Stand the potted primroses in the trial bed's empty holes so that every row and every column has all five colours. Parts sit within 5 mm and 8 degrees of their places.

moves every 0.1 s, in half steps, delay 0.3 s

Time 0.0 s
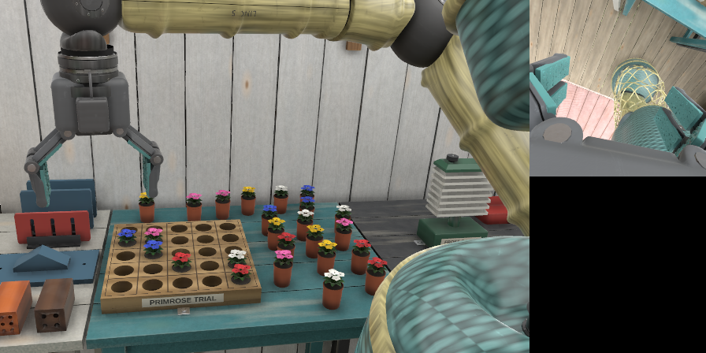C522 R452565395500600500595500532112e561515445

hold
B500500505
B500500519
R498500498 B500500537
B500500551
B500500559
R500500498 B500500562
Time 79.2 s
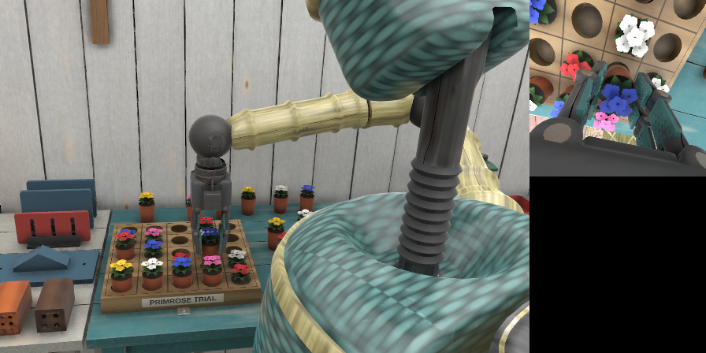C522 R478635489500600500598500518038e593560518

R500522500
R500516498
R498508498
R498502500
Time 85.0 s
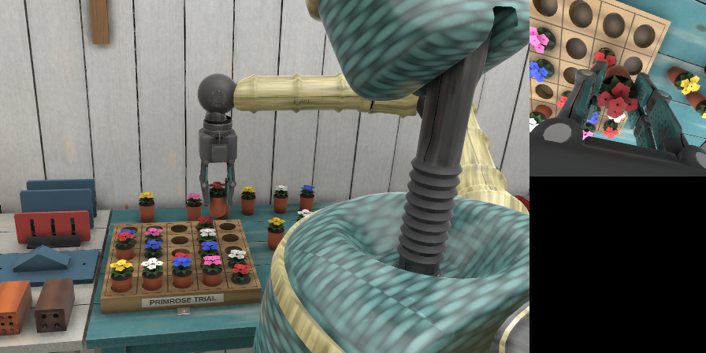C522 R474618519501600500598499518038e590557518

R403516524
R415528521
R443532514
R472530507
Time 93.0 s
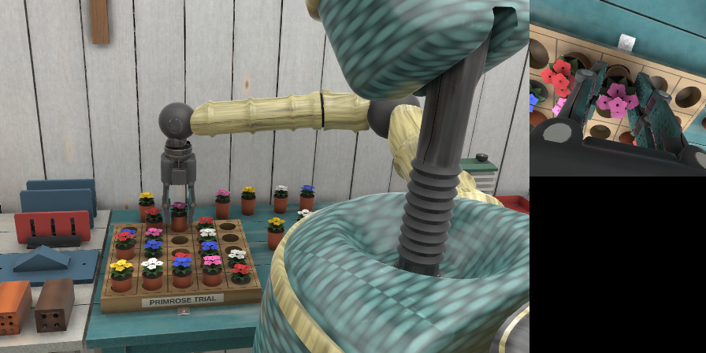C522 R456639531500600500598500518038e574566520

hold
hold
hold
R500502500500500500508
hold
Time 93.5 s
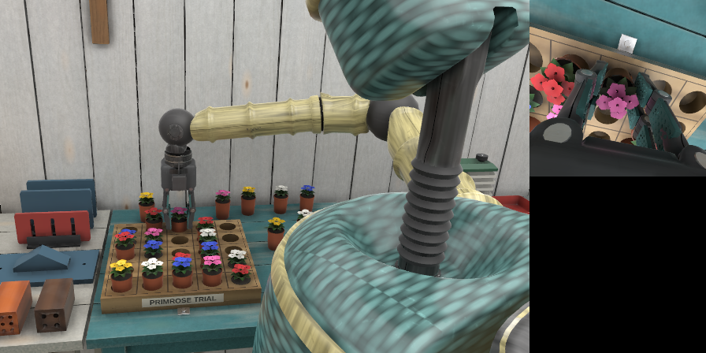C522 R455641530500600500598500518038e574567521

hold
R500498498
R500488498
R500468498
R502448502
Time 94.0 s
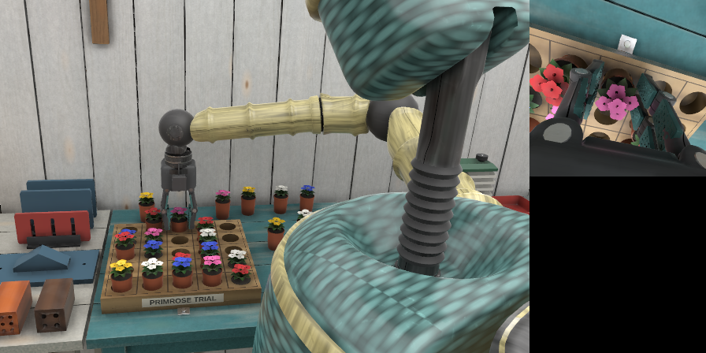C522 R455641531500600500598500518046e574567521

R506432506
R521438521500498498510
R544462546500494498500
R563484568500490500500
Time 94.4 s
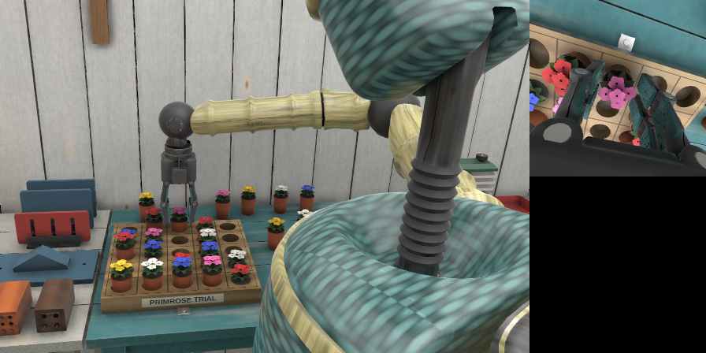C522 R456631531500600500598500518046e575563520

R573496577500490500500
R573500577500490500500
R569500575502488500500
R571500575502488500500e552516500
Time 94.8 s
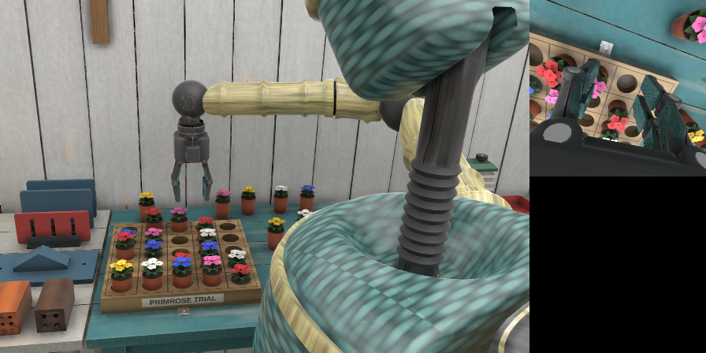C522 R467626542500600500597500523056e586562520

R573498577500490500500e546518500
R571502575500490498500e540516498
R567506573502490498500
R552512558502492500500
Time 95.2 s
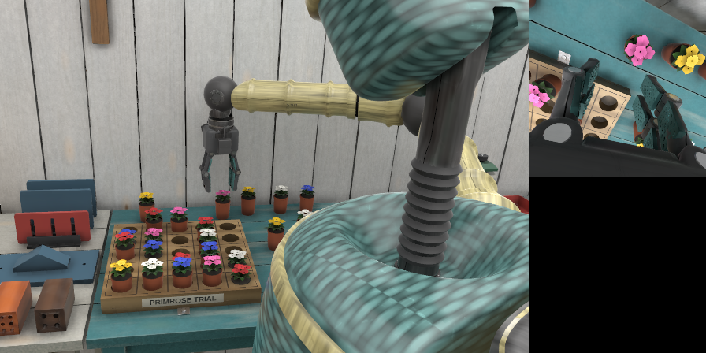C522 R485626561499600500595501532056e597566520

R533516535
R517516515
R504508504500498498500
hold
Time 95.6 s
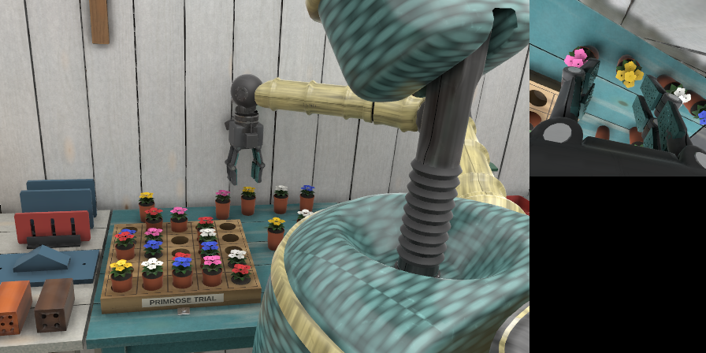C522 R496628573500600500593501537056e603569520

hold
hold
R498524498
R498548498
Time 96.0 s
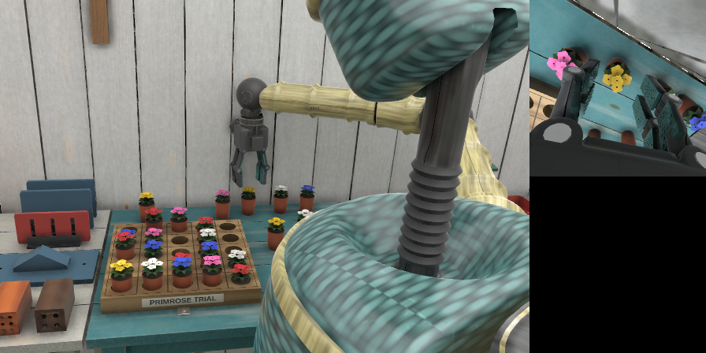C522 R497630575500600500592500538056e603569520

R500562500
R500556500502500500490
R500536498
R498516498
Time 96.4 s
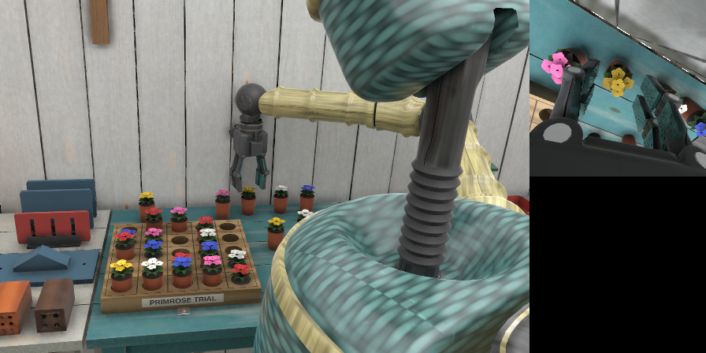C522 R497637575500600500593500538056e603572520

R498504498
hold
R500498500500500502489
hold
